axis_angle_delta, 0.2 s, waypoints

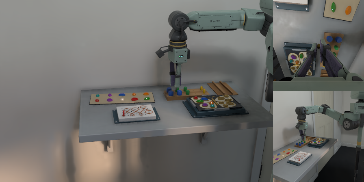R 650 86 87, 0 -1 -100, 96 -29 0, 7. Camera -326 804 537, 81 -45 -37, -48 -87 -1

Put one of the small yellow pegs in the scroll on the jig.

position: -1.7 5.4 0.1; rotation: 0.98 0.14 0.13 0.2; gripper: 0.7
